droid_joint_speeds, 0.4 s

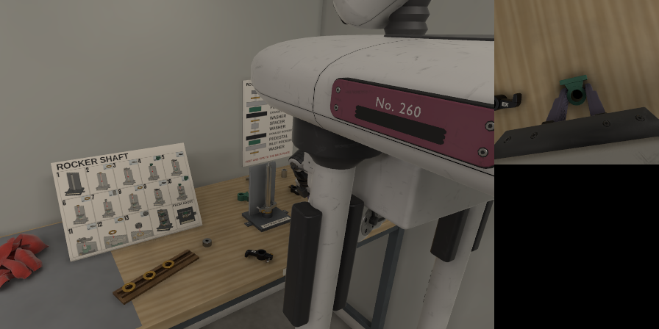R joints 72 73 -91 85 -131 93 101, 743 -357 18, 3 -42 -91, -100 -5 0, 32. Torso joints 686. Base. Camera -169 405 654, 83 -42 -38, -45 -89 1

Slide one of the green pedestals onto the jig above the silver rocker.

[0.01, 0.06, 0.04, 0.07, 0.05, 0.07, -0.01, 0.79, 0.000, 0.000, 0.000, 0.000]
